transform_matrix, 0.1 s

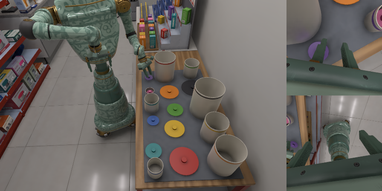R 409 -40 348, 0 0 -100, 0 -100 0, 110. L 310 317 86, 37 20 -90, 47 -88 0, 34. Base. Camera 1301 -109 982, -65 24 -72, 39 92 -4
right matrix: 1.000 0.000 -0.001 0.409 0.000 -1.000 0.000 -0.040 -0.001 0.000 -1.000 0.348; gripper: 0.110
left matrix: 0.797 0.474 0.375 0.310 0.428 -0.881 0.202 0.317 0.426 0.000 -0.905 0.086; gripper: 0.034
base: 0.000 0.000 0.000

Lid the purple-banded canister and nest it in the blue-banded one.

right matrix: 1.000 -0.001 -0.001 0.408 -0.001 -1.000 0.000 -0.040 -0.001 0.000 -1.000 0.348
left matrix: 0.769 0.570 0.289 0.275 0.530 -0.822 0.209 0.331 0.357 -0.008 -0.934 0.064
